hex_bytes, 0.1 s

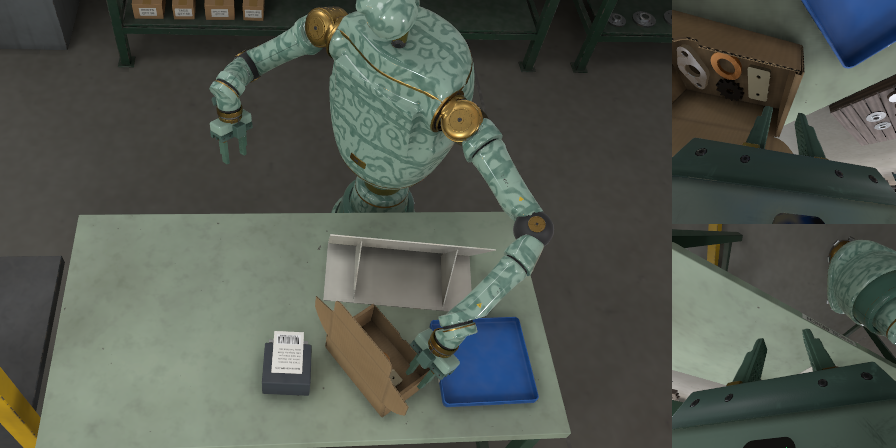R -181 1500 1288, 6 96 -27, 70 15 70, 51. L 312 1592 677, -32 92 -23, 60 1 -80, 33. Base. Camera 1699, 6 81 58, 100 -7 0

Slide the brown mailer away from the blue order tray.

80080080080080080089080980F8BA8007F3801B2A800800800
